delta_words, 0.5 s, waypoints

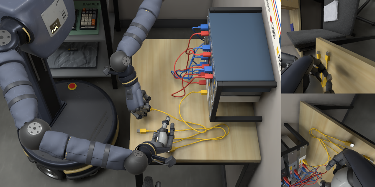R 64 1258 705, 31 -7 95, 36 93 -4, 15, tips 15 26 124, 16 68 126, 6 43 75, -10 40 66, -21 39 59. L -5 1344 815, 68 73 4, 25 -29 92, 3, tips 18 -34 106, 18 -60 108, 6 -44 63, -10 -42 56, -22 -42 51. Camera 1394, -2 84 55, 100 3 0

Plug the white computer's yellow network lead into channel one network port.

R left 7 down 4 away 17 tipnear 3 ccw 8 tipright 4 close 1t500500501i500500500m500500500r500500500l500500499 L right 4 up 15 away 11 tipaway 10 cw 17 tipright 7 close 3t500495498i501507497m500499499r500498499l500500500
